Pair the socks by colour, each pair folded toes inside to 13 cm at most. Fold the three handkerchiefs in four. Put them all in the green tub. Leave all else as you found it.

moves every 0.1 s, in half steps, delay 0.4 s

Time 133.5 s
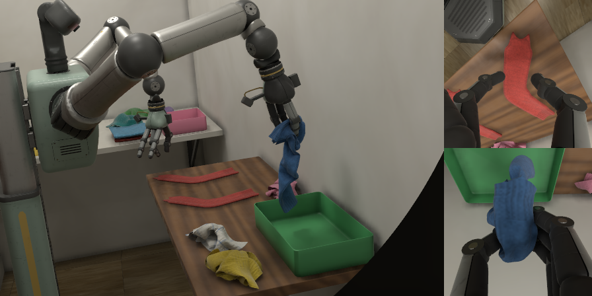C516 R533598622527596505471503596004t500491643i523507645m500513646r477507645e448539589 L432645766500600500548500588036t500528645i523398629m500474647r477397629e396542823

R484498547501498502500e507486520
R484496552501496502500e504478526
R483496556e503474528
R482498560501498502500e507480529
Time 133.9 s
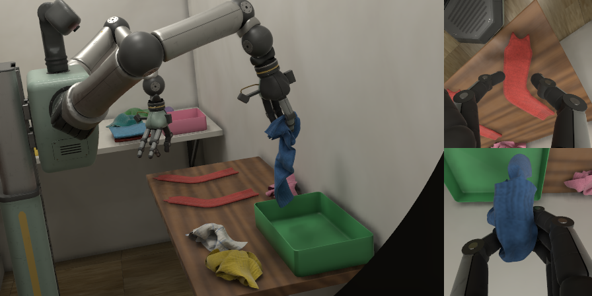C516 R531598631527596507470502595004t500491643i523507645m500513646r477507645e449539590 L432645766500600500548500588036t500528645i523398629m500474647r477397629e396542823

R482498560e511486528
R482498561503498503500e515490529
R481500563
R479500567501498502500
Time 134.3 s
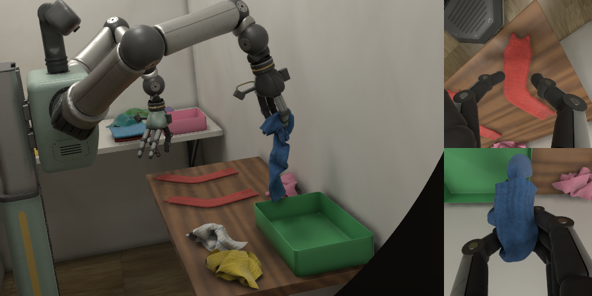C516 R528598642525596508469501595003t500491643i523507645m500513646r477507645e450534596 L432645766500600500548500588036t500528645i523398629m500474647r477397629e396542823

R479498567501496502500
R480498569
R480500569501498502500
R480500569501498502500e513488545
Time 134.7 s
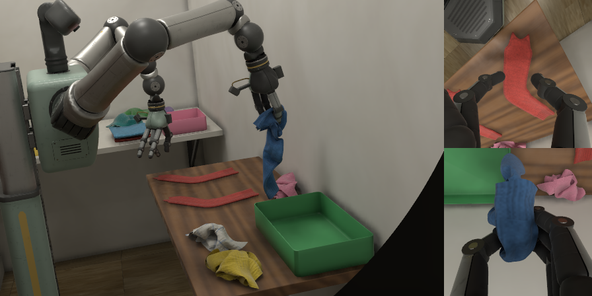C516 R524598658523597509468499595003t500491643i523507645m500513646r477507645e453532601 L432645766500600500548500588036t500528645i523398629m500474647r477397629e396542823

R480500569501498502500e513486547
R478500569501498502500e515490547
R480500569501498502500r500499500e515494545
R480500567503498503500e515496547
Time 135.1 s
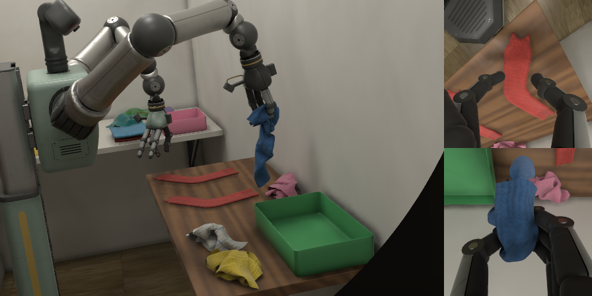C516 R520599672521597510466498594003t500491643i523507645m500513646r477507645e456530610 L432645766500600500548500588036t500528645i523398629m500474647r477397629e396542823

R481500565
R481502563501496502500t500503499
R481502563
R484500562502498501500
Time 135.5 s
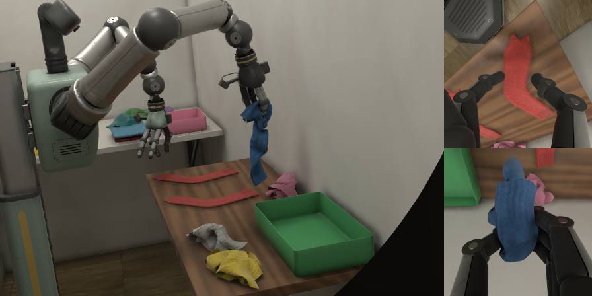C516 R517599686520597511465497594003t500491643i523507645m500513646r477507646e458528619 L432645766500600500548500588036t500528645i523398629m500474647r477397629e396542823

R485502558502498501500
R486500554501498502500
R484502552501498502500
R485502548501498502500e501496546
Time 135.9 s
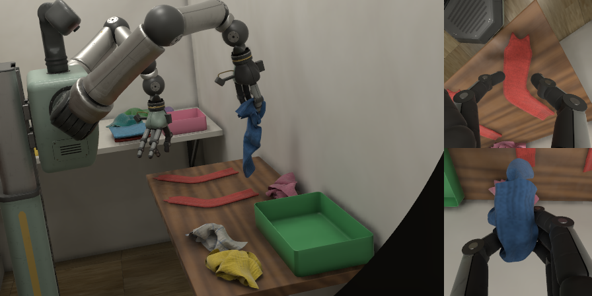C516 R513600700518598512463495593003t500492643i523507645m500513646r477507646e461527629 L432645767500600500548500588036t500528645i523398629m500474647r477397629e396542823

R486502546e500498548
R488504545499498502500e501502550
R489510543497496503500e505506553
R492512539497496503500
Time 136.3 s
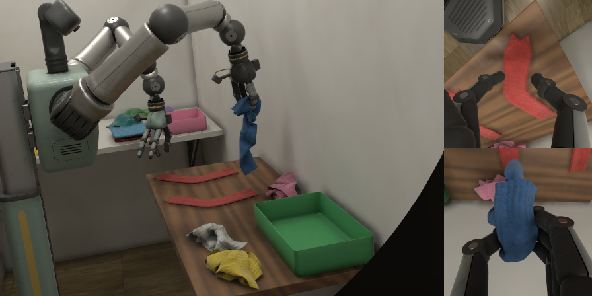C516 R510600712516598513462494592003t500492643i523507645m500513646r477507646e462527639 L432645767500600500548500588036t500528645i523398629m500474647r477397629e396542823

R492516537497498503500
R493516533
R492518531498498501500
R492518531498498501500
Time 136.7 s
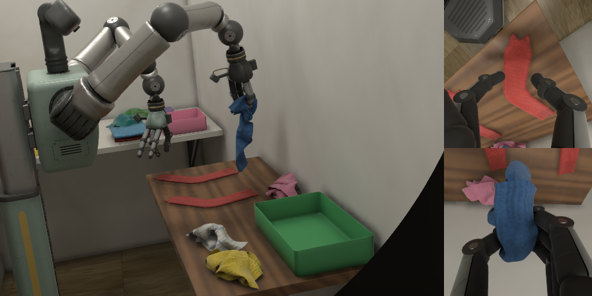C516 R508602722514598512460495592003t500492643i523507645m500513646r477506646e462528649 L432645767500600500548500588036t500528645i523398629m500474647r477397629e396542823

R494518530497498503500
R495516526499498504500
R496516524499498502500
R494514521499498502500
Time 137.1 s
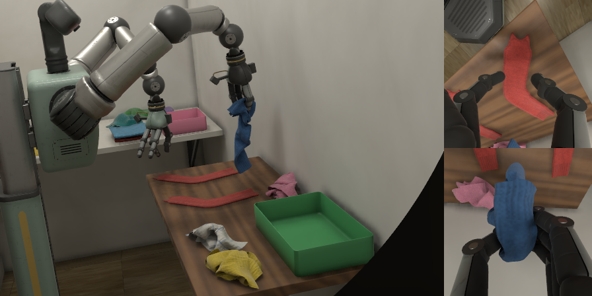C516 R507606729511599510459496591003t500492643i523507645m500513646r477506646e463530658 L432645767500600500548500588036t500528645i523398629m500474647r477397629e396542823

R495514519498498501500
R495512517
R496510515500498500500
hold
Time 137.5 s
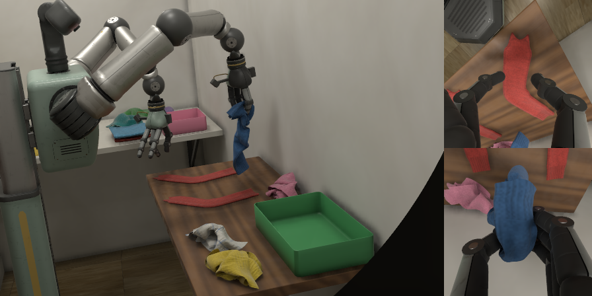C516 R507610736509599508458496591003t500492643i523507645m500513646r477506646e463533665 L432645767500600500548500588036t500528645i523398629m500474647r477397629e396542823

R498500499500500500500
hold
hold
hold
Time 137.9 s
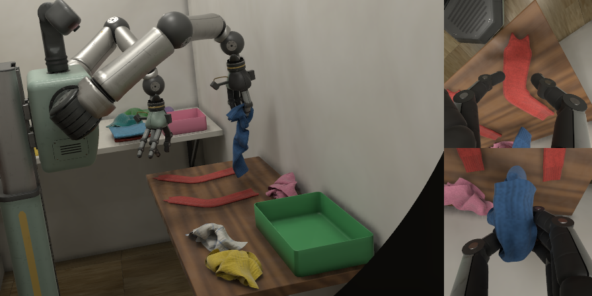C516 R506613740508599507457497590003t500492643i523507645m500513646r477506646e463535669 L432645767500600499548500588036t500528645i523398629m500474647r477397629e396542823

hold
R500500494
R500500492
hold
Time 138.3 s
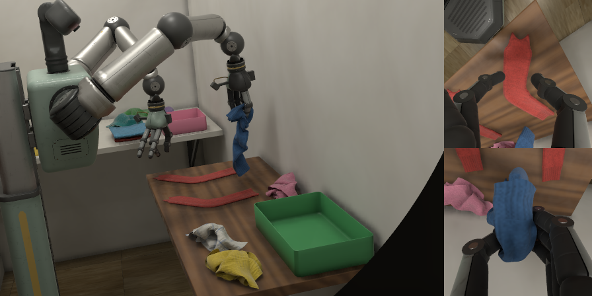C516 R506613740508599507457497590003t500492643i523507645m500513646r477506646e462535669 L432645767500600499548500588036t500528645i523398629m500474647r477397629e396542823

hold
hold
hold
hold
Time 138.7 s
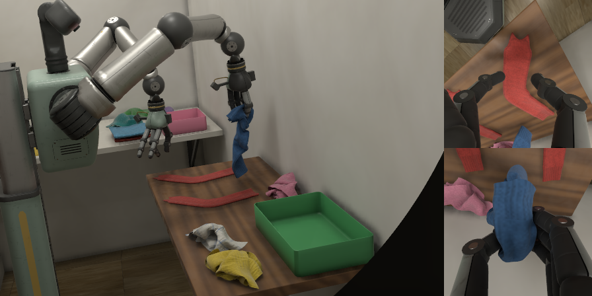C516 R506613739508599507457497590003t500492643i523507645m500513646r477506646e463535669 L432645767500600499548500588036t500528645i523398629m500474647r477397629e396542823

hold
hold
hold
hold
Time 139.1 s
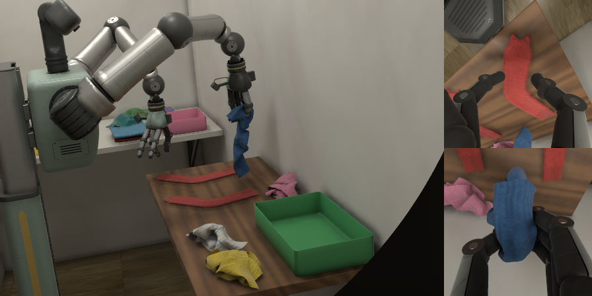C516 R506613739508599507457497590003t500492643i523507645m500513646r477506646e463535669 L432645767500600499548500588036t500528645i523398629m500474647r477397629e396542823

hold
hold
hold
hold
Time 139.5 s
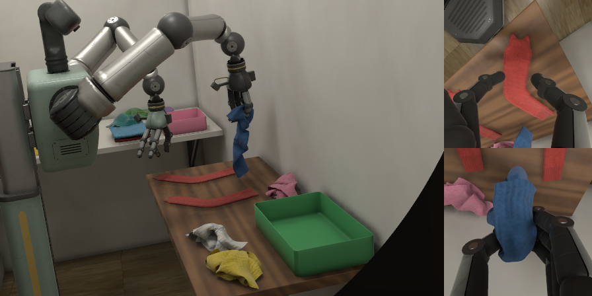C516 R506613739508599507457497590003t500492643i523507645m500513646r477506646e463535669 L432645767500600499548500588036t500528645i523398629m500474647r477397629e396542823

hold
hold
hold
hold
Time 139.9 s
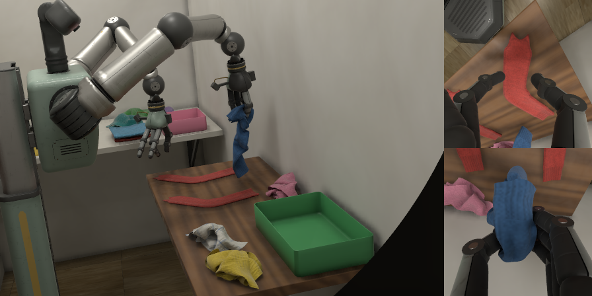C516 R506613739508599507457497590003t500492643i523507645m500513646r477506646e463535669 L432645767500600499548500588036t500528645i523398629m500474647r477397629e396542823

hold
hold
hold
hold
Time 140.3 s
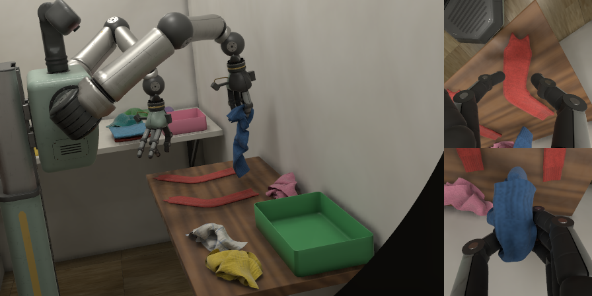C516 R506613739508599507457497590003t500492643i523507645m500513646r477506646e463535669 L432645767500600499548500588036t500528645i523398629m500474647r477397629e396542823

R497502497500494500500
R495506497498486501500
R493510494498480501500
R491510496498478499500
R491512494496476499500
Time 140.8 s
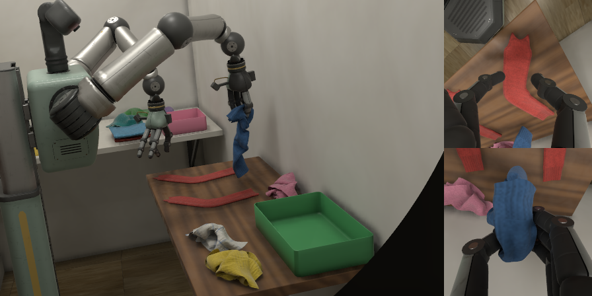C516 R506613739508599507456497590003t500492643i523507645m500513646r477506646e463535669 L432645767500600499548500588036t500528645i523398629m500474647r477397629e396542823

R489512495496474499500
R487514495498472499500
R487516493498472499500e498498501
R486518492496480501500
